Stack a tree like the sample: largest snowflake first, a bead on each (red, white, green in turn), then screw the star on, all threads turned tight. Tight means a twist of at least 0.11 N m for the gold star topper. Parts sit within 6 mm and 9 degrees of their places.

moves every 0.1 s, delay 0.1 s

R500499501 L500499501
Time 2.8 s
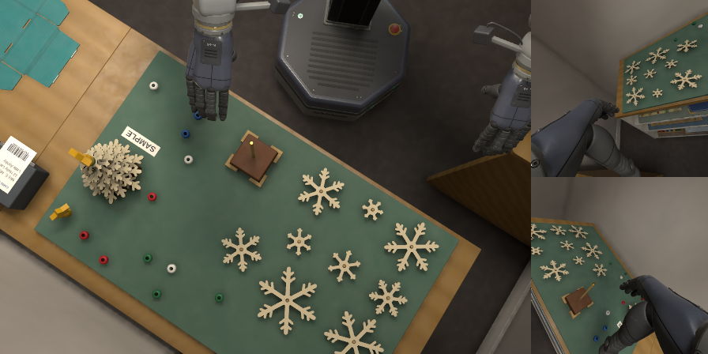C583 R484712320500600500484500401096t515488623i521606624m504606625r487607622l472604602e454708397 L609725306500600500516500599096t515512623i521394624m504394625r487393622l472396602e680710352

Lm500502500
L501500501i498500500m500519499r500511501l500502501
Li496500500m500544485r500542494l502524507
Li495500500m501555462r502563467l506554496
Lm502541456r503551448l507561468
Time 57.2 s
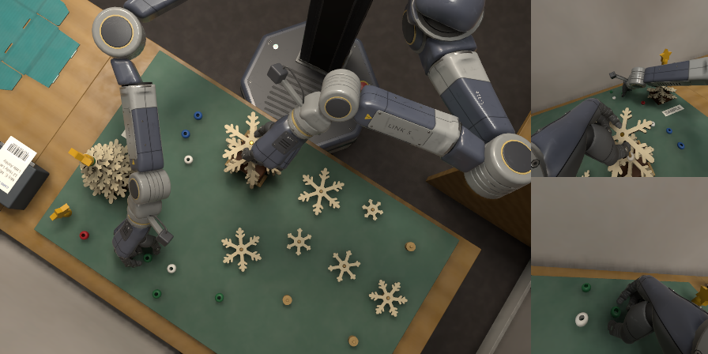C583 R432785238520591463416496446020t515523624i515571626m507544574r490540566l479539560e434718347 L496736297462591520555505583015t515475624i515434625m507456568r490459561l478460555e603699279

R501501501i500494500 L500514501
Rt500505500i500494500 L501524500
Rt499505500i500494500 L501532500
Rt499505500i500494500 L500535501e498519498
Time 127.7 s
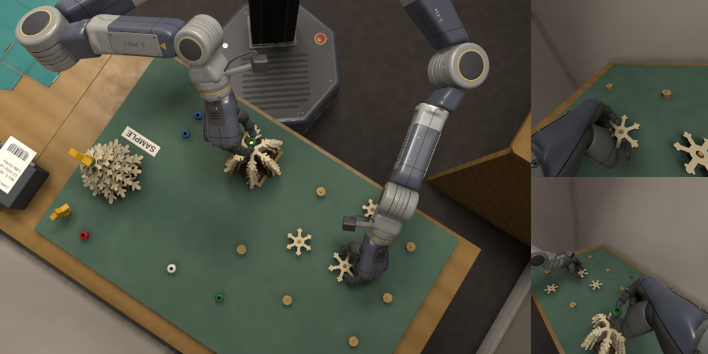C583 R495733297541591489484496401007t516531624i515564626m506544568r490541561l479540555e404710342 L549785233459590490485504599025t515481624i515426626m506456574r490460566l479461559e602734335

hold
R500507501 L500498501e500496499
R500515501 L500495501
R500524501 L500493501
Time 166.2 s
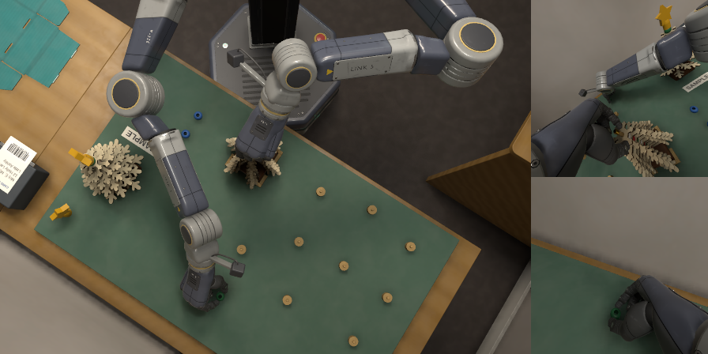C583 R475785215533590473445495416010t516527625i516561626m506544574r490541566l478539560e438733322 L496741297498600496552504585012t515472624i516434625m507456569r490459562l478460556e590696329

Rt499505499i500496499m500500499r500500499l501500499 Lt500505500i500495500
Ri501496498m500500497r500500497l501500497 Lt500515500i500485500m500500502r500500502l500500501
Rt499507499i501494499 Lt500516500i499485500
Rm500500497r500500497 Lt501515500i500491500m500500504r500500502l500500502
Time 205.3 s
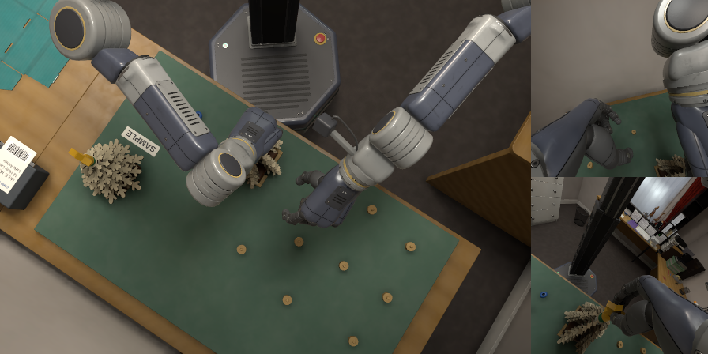C583 R496725298500600500552500586006t516537624i525558625m508557625r490543556l478542550e437673330 L515710267459590514541504591031t515484625i515422626m506456574r490460566l479461560e605660338

hold
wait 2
R500502501
R500500501
R500498501e499496498
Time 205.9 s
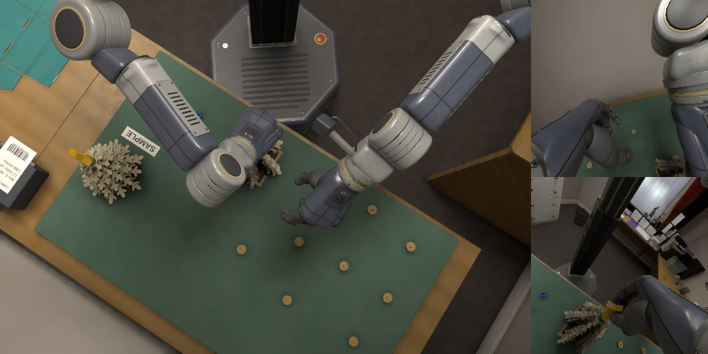C583 R496724298500600500552500586006t517537624i525558625m508557625r490543556l478542550e437673330 L515710267459590514541504591031t515484625i515422626m506456574r490460566l479461560e604660338

R500496501
R499496501
hold
R500499502
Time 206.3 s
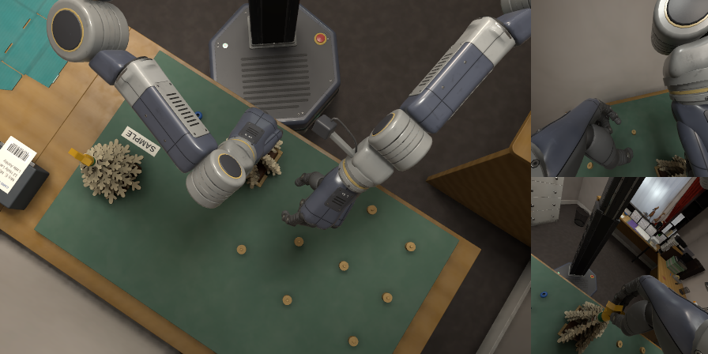C583 R496724297500600500551500586006t516537624i525559625m508557625r490543556l478542550e436672329 L515710267459590514541504591031t515484625i515422626m506456574r490460566l479461560e604660338

R501501502
R501502502
R501503502
R501502502
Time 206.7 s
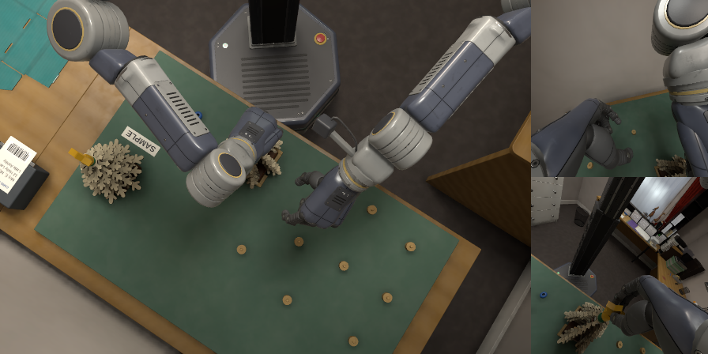C583 R496724298500600500552500586006t516537624i525559625m508557625r490543556l478542550e436672330 L515710267459590514541504591031t515484625i515422626m506456574r490460566l479461560e604660338

R501502502
R501503501
R500504501
R499503501
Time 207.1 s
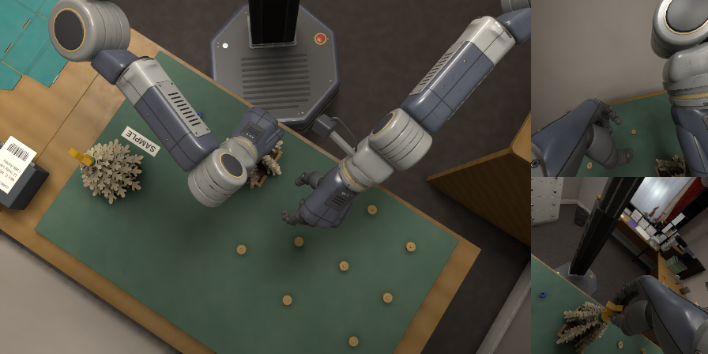C583 R497725298500600500552500586006t516537624i525559625m508557625r490543556l478542550e436673330 L515710267459590514541504591031t515484625i515422626m506456574r490460566l479461560e604660338

hold
hold
R499501501
R499500501500503500500
R499500501500520500500
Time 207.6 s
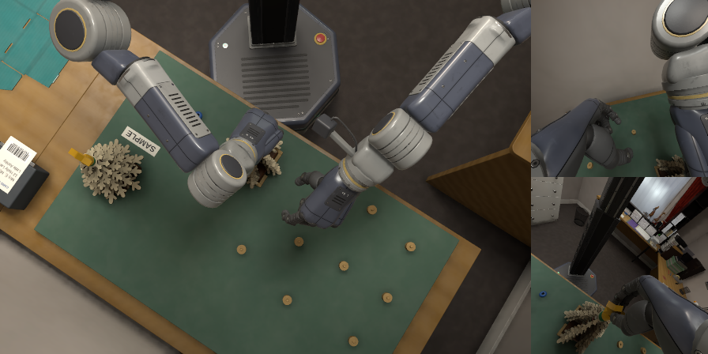C583 R496726297500600500552500586006t516536624i525558625m508557625r490543556l478542550e437673330 L515710267459590514541504591031t515484625i515422626m506456574r490460566l479461560e604660338

R499500501500538500500
R498500502499547500500e471522532
R498500502499549500500
R499500502500549500500
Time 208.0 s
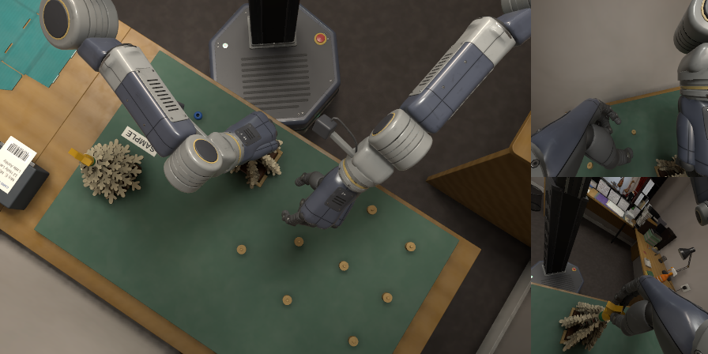C583 R496726297500600500585501553006t516536624i525558625m508557625r490543556l478542550e428679339 L515710267459590514541504591031t515484625i515422626m506456574r490460566l479461560e604660338

R500500502500549500500e486524540
R500500502500549500500t503527488m498485493
R500500502500548500500
R500500502499548500500
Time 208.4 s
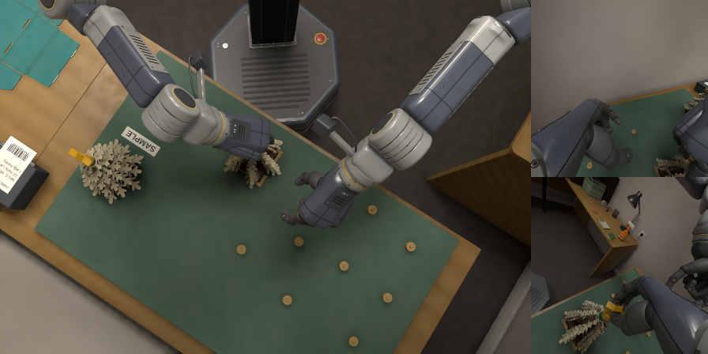C583 R496725297499600500598501482006t516537624i525558625m508557625r490543556l478542550e421690356 L515710267459590514541504591031t515484625i515422626m506456574r490460566l479461560e604660338

R499500502499549500500m496484491
R500500502500549500500
R500500502500549500500m498485492
R500500502500549500500i497489496m503489495e531516509
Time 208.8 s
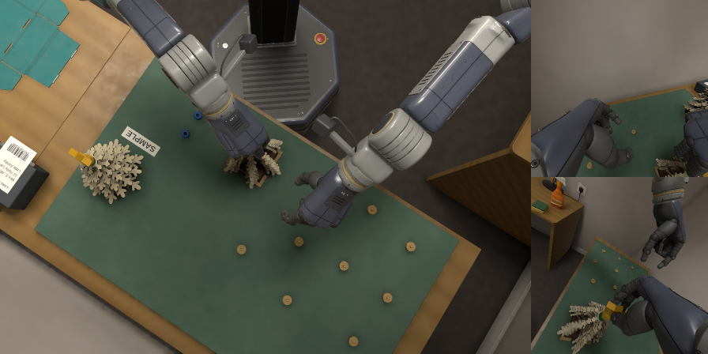C583 R496726297500600500562500421006t516537624i525558625m502557625r490543556l478542550e429701370 L515710267459590514541504591031t515484625i515422626m506456574r490460566l479461560e604660338

R500500502500549501500
R500500502500549501500t502526488i497488496m501487494
R500500502499546501500t501520492i498491497m500490495e521497474
R499499502499529501500t500507498i499497499m500496499
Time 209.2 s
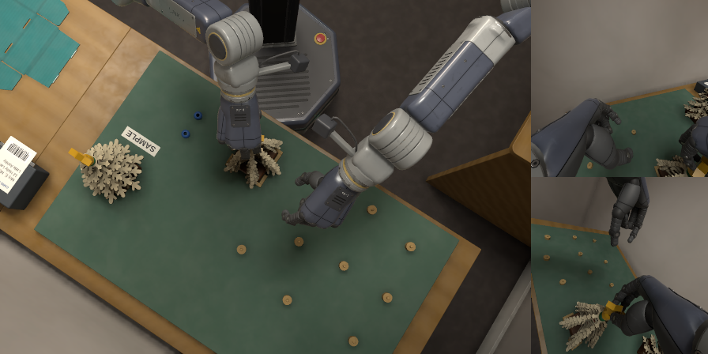C583 R496726298500600501493501400006t516537624i524559625m505557625r490543556l478542550e442706370 L515710267459590514541504591031t515484625i515422626m506456574r490460566l479461560e604660338

R499497502500511500500t500499500i500501500m500501500
R499490502t500498500i500502500m500502500
R499483501500496500500t500497500i500503500m499503500
R499487501500478500500t500496500i500504500m499503500 L500499502
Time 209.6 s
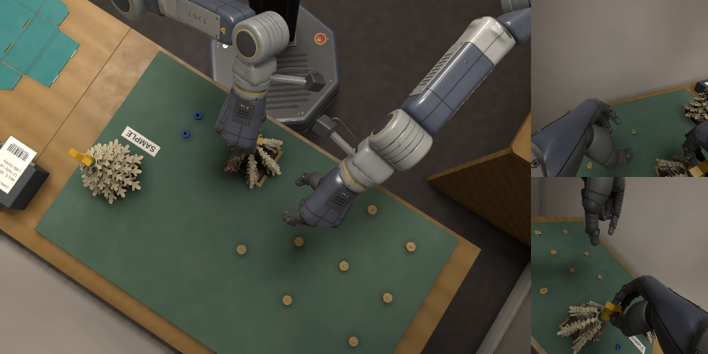C583 R496724298500600500467500405010t516535624i524561625m505559626r490543556l478542550e445704364 L515710267459590514541504591031t515484625i515422626m506456574r490460566l479461560e604660338

R500496501500459500500t499491500i500509500m500509500r500498504l500499504e478501518
R500500501500450500500i500506500m501507499r500499503l500499503e473498518
R499499501500448500500m502505499r500498507l501498506
R499499500499448500500r500499504l501499502
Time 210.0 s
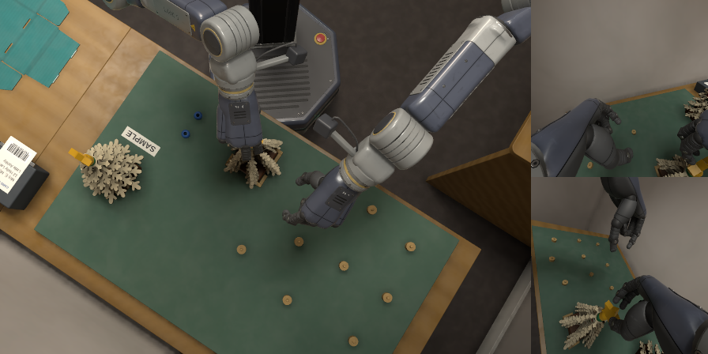C583 R496721298499600501519501402025t516527624i524568625m505567626r490541558l478541553e437704369 L515710267459590514541504591031t515484625i515422626m506456574r490460566l479461560e604660338

R500500500500448499500l500500502
R500500500501448499500r500500502l500500502
R500499500500448499500
R501499500500448499500r500500502
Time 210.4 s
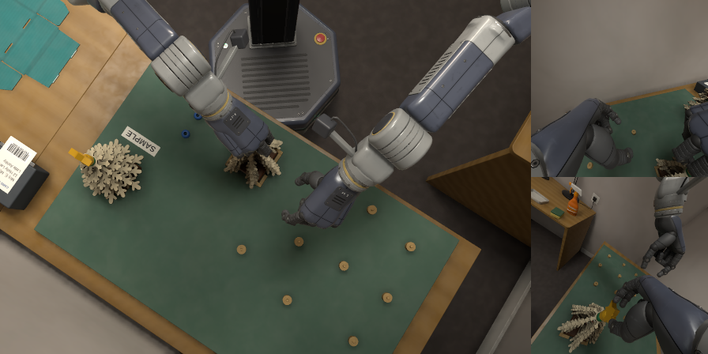C583 R496721297499600500583501444028t515525624i524569625m506568625r490540563l478540556e425696364 L515710267459590514541504591031t515484625i515422626m506456574r490460566l479461560e604660338

R501499501500449499500r500500502l501500502
R501499501500449499500r500500502
R502499501500448500500
R502499501500448500500e523469456
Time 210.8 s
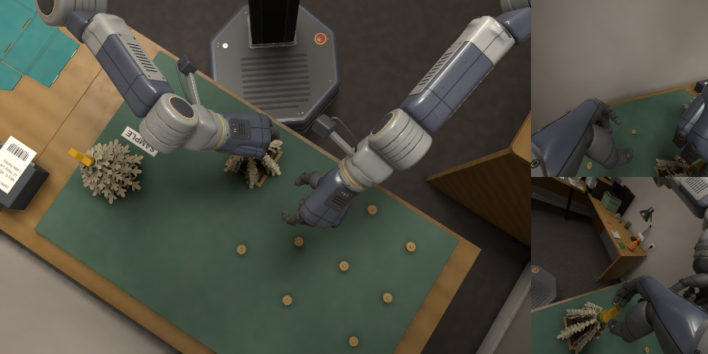C583 R496721297500600500598500519028t515525624i524569625m506568625r490540565l479539559e423684347 L515710267459590514541504591031t515484625i515422626m506456574r490460566l479461560e604660338

R502499502500448500500
R501499502500449500500
R501500502500453500500
R500507502500470500500
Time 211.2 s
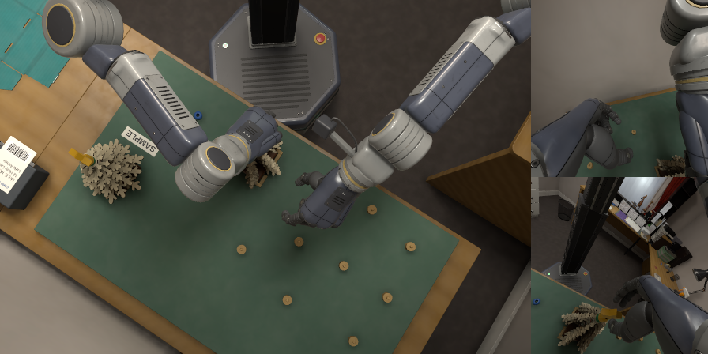C583 R496721297500600500556500583028t515525624i524569625m506568625r490540566l479540559e435672330 L515710267459590514541504591031t515484625i515422626m506456574r490460566l479461560e604660338

R500514502t500504500i499496500m500496500
R499512502t500505500i499495500e503500499
R498506501499504500500t500505500i500495500m500496500
R498502500499522500500t500504500i500495500m500496500
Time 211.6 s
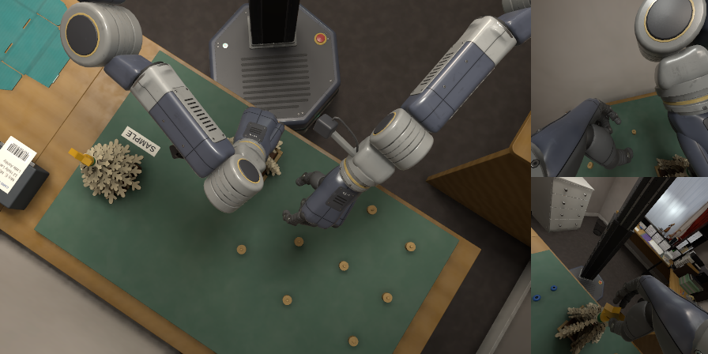C583 R497725298500600500532500595022t515528624i524565625m506565625r490540566l479540559e441670327 L516710267459590514541504591031t515484625i515422626m506456574r490460566l479461560e605660338

R499500501500541500500t500504500i500495500m500496500
R499500501500550499500t500504500i500495500m500496500e467523530
R499499501500552499500t499504500i500494500m500495500
R499499502500552500500t500499500i500494500m500500499
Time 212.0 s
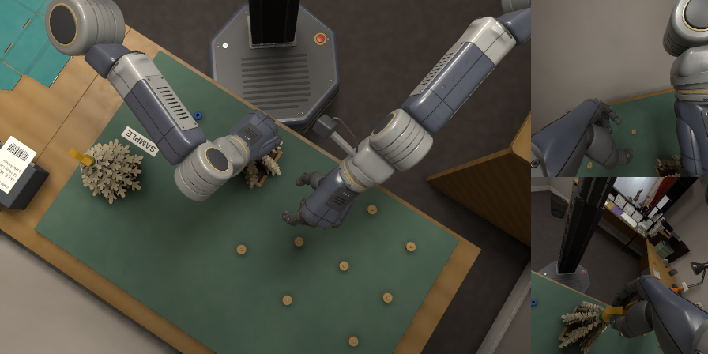C583 R496726297500600500575500566013t515532625i524559626m506562625r490540566l479540559e431677336 L515710267459590514541504591031t515484625i515422626m506456574r490460566l479461560e605660338

R499500502500551500500i500494500
R499500501500551500500t501503499m500498499e487525542
R500500501500552500500t502515496i499496498m499492498r500500499l500500499
R500500502500552500500t503525492i498493496m499487496r500500497l500500497
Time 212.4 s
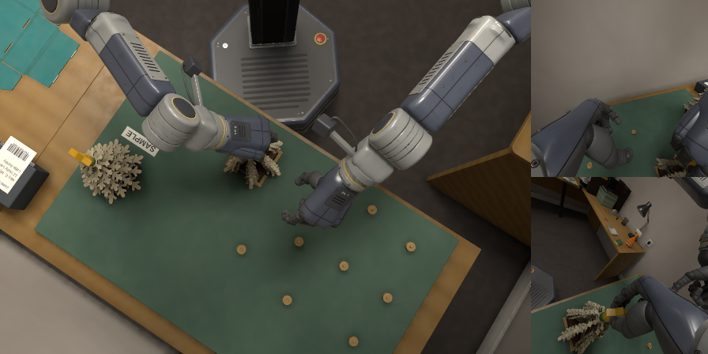C583 R496726297500600500600500494012t514531625i524554626m507563625r490540566l479540559e422689354 L515710267459590514541504591031t515484625i515422626m506456574r490460566l479461560e604660338

R499500502500551500500t504531487i497488494m499484493
R499499501500551500500t503528488i497486494r500500497
R500499501500552501500r500500497l501501498
R501499502500552501500l501501498
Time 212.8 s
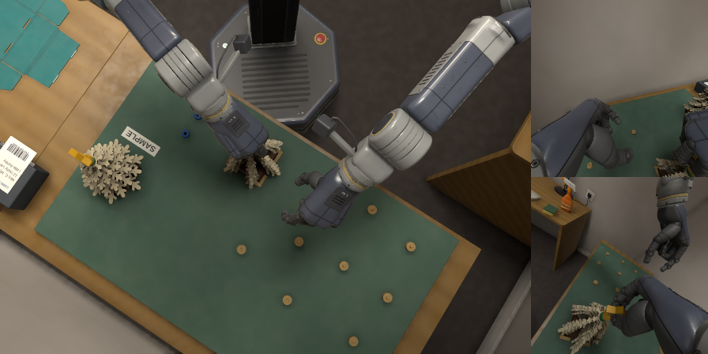C583 R495726297500600500567500425007t515535624i525555626m506560625r490540563l478540557e429701371 L515710267459590514541504591031t515484625i515422626m506456574r490460566l479461560e604660338

R500499502500552501500r500500497l501501498e530509497
R500499502500552501500l500500498
R500499502500548501500t502521492i496489495m499489495
R500499502500530501500t501507498i499496499m500496499r500500501l500500501
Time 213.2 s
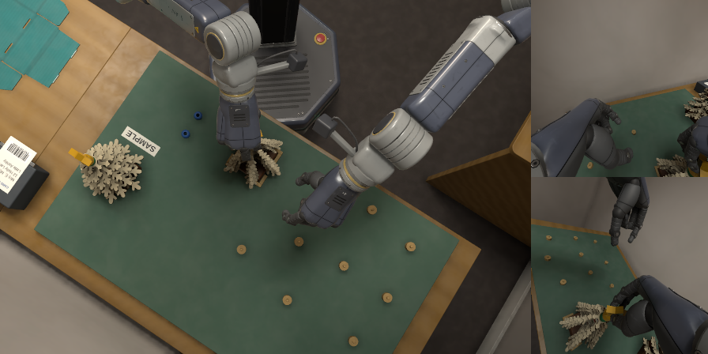C583 R496726298500600500494500400007t515535624i525555626m506560625r490540560l479541554e442706372 L515710267459590514541504591031t515484625i515422626m506456574r490460566l479461560e604660338

R500496501500511501500t500499500i500501500m500501500
R499489501t500498500i501502500m500502500
R499483502500496500500t500498500i500503500m500503500e495494487
R499488502500478500500t500497500i500504500m500504500e486498502
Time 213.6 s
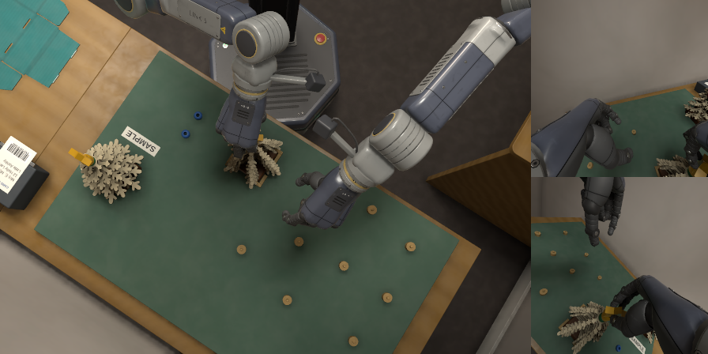C583 R496724297500600500467500405011t515533625i526556626m506562626r490540561l478541555e446705365 L515710267459590514541504591031t515484625i515422626m506456574r490460566l479461560e604660338

R499497501501459501500t500492500i500513499m500508500r500500502l500500502e480502519
R499500501501450500500i499511500m500504500
R500500501500448500500i498507500r500500502e473494509
R500500501499448500500r500500502l500500502
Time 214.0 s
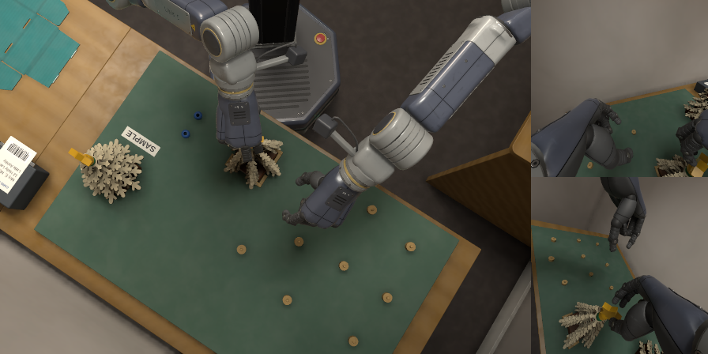C583 R496721298499600501518501402026t515527625i525567625m506569626r490540562l478541556e439705370 L515710267459590514541504591031t515484625i515422626m506456574r490460566l479461560e604660338

R500500500500448499500r500500502
R500500500501448499500r500500502
R500499500500448499500r500500502l500499501
R501499500500448499500
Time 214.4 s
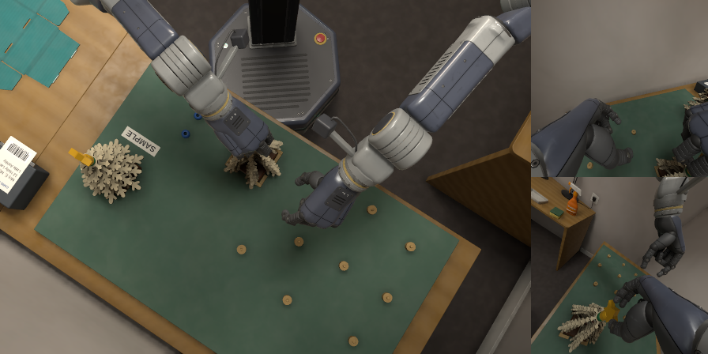C583 R496721298499600500583501444029t515525624i524569626m506568626r490540565l478540558e426697364 L515710267459590514541504591031t515484625i515422626m506456574r490460566l479461560e604660338

R501499501500448500500
R501499501500448500500l501499501
R502499501501449499500
R502499501501449499500e523470457
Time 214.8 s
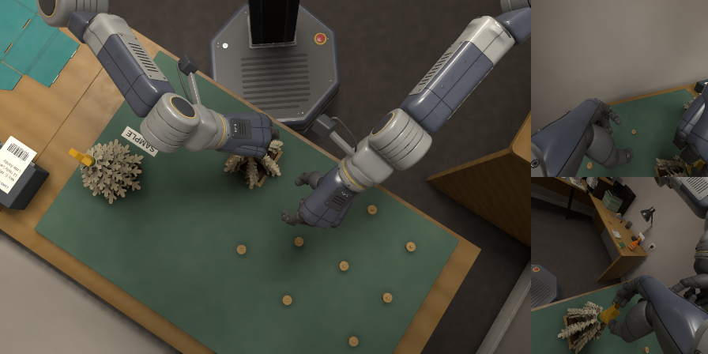C583 R496721297499600499598501519029t515525624i524569626m506568626r490540566l478539559e424685347 L515710267459590514541504591031t515484625i515422626m506456574r490460566l479461560e604660338

R501499501500448500500
R501499502499448500500
R501499502500452500500
R501499502500471500500
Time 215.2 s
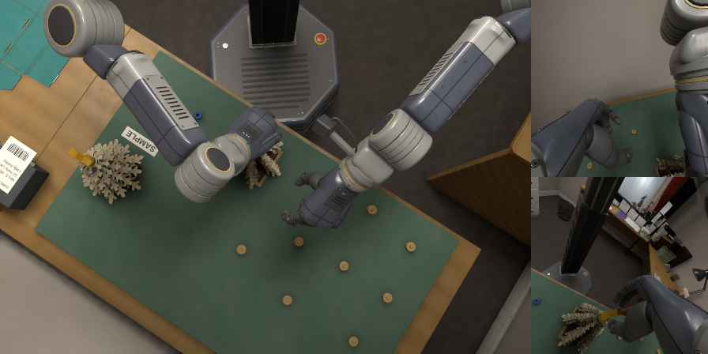C583 R496721297500600500556500583029t515525624i524569626m506568626r490540566l479539560e435673330 L515710267459590514541504591031t515484625i515422626m506456574r490460566l479461560e604660338

R500499502500490500500
Re501495497
hold
hold
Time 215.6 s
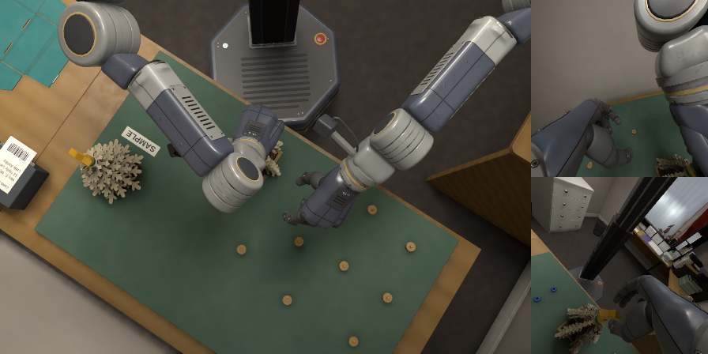C583 R496721298500600500532500595029t515525624i524569626m506568626r490540566l479539560e441669326 L516710267459590514541504591031t515484625i515422626m506456574r490460566l479461560e605660338

R500500501500484500500e511486491
R501501501500470500500e519473484
R502507501500478500500
R501514502t500505500i500495500m500495500e509497497
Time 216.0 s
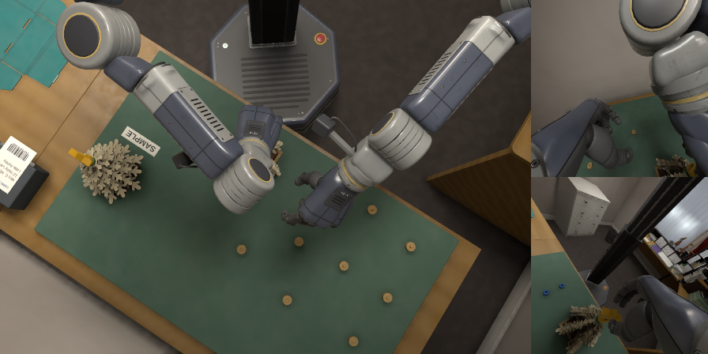C583 R496721297500600500510500600029t515525624i524569626m506568626r490540566l479539560e444663323 L515710267459590514541504591031t515484625i515422626m506456574r490460566l479461560e604660338

R499512502i500494500m500494500
R498505501499504500500t500505500i500494500m500494500
R498501501499521500500t500505500i500494500m500494500
R499500501500540500500t500504500i500494500m500494500
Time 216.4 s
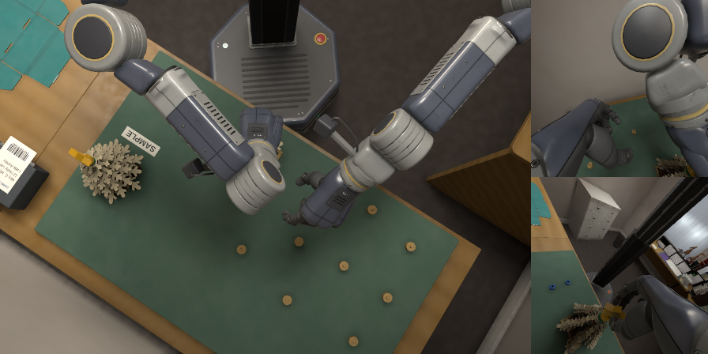C583 R497726297500600500505500600019t515529624i524563626m506563626r490540566l479539560e446663322 L515710267459590514541504591031t515484625i515422626m506456574r490460566l479461560e605660338

R499500502500549499500t500505500i500494500m500494500e463517520
R499499501500550499500t500500499i500494500m500499499
R499499501500550500500i500493500
R499500501500550500500t501506499i500497499m499494498e466521534
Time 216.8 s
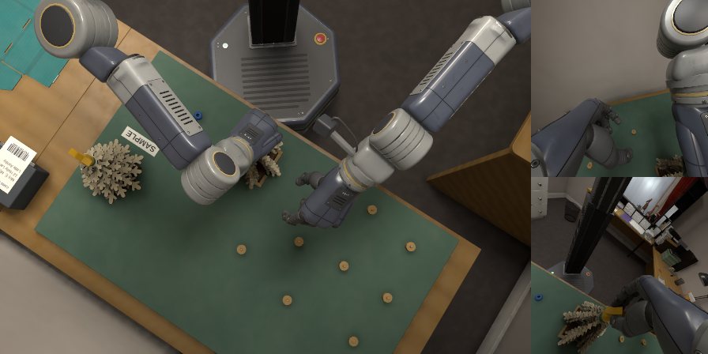C583 R496726297500600500566500575011t515532625i524556626m507559627r490540566l479539560e431670331 L515710267459590514541504591031t515484625i515422626m506456574r490460566l479461560e605660338

R499500501499550500500t502518495i498494496m499488495r500500498l500501498
R499500501499550500500t504528490i497490494m499484493r500500497l501500497
R499500502500550500500t504530488i497487494m499484492l501500497e481517536
R499499502500550500500t503528488r500500497l501500497
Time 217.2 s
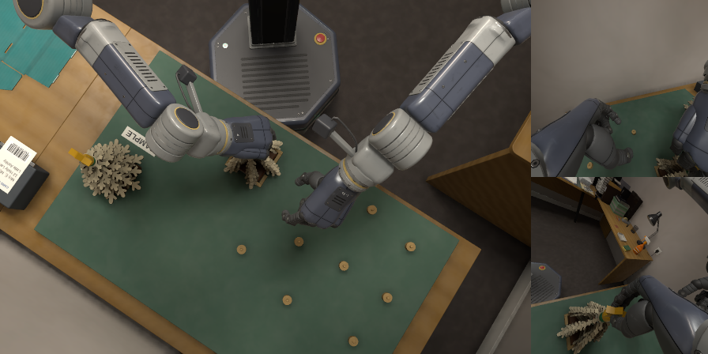C583 R496726297500600499600500508007t515534624i523554625m506558626r490540564l479539558e418680348 L515710267459590514541504591031t515484625i515422626m506456574r490460566l479461560e605660338

R500499502500550500500i497486494r500500497
R500500502500551500500r500500497l500500498
R500499502500551500500r500500497l500500498
R500499502500550500500
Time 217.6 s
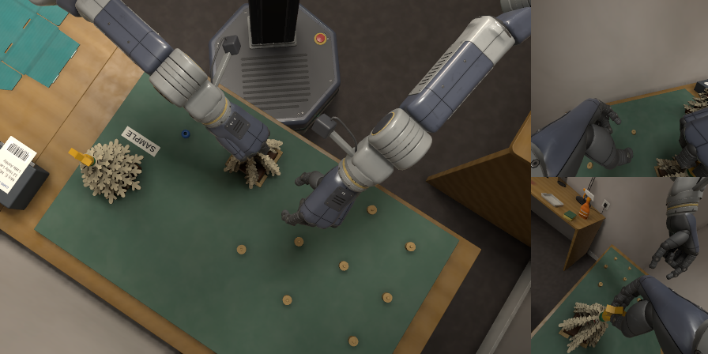C583 R496726297500600500578500437007t515535624i524554625m506558626r490540561l479539555e416689362 L515710267459590514541504591031t515484625i515422626m506456574r490460566l479461560e604660338

R500499501500550501500r500501497l500501498
R500499501500551501500
R500500502500551501500e541513487
R500500503500547501500t502521492i497489495m499488494
